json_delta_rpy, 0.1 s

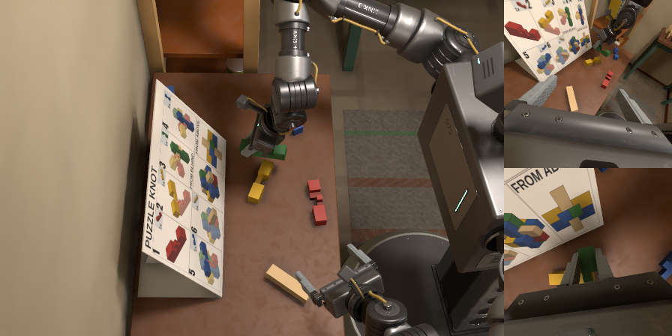R 519 -244 898, 40 -15 -90, -35 -94 0, 27. L 416 150 1062, 30 -81 -51, -93 -36 1, 110. Base. Camera 657 687 2440, -8 -49 -87, -99 14 1

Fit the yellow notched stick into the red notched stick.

{"right": {"position": {"x": -4.4, "y": 23.7, "z": -0.1}, "rotation": {"roll": 0.2, "pitch": 0.1, "yaw": 0.8}, "grip": 0.00}}
